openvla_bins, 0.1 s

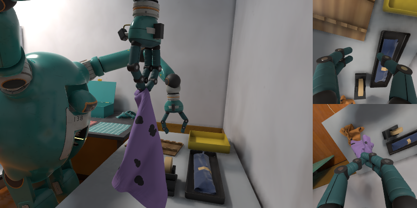R -31 -48 476, -5 98 17, 56 -11 82, 0, tips 0 -4 145, 12 -1 144, -12 7 147. L 89 125 973, 5 99 15, 99 -3 -16, 58, tips 0 38 146, 12 -37 147, -12 -37 147. Base. Camera 420, 5 -99 -17

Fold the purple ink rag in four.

128 128 128 128 128 128 0 128 128 128 128 128 128 128 128 128 128 128 128 128 128 128 118 128 128 128 128 128 128 128 128 128 128 128 128
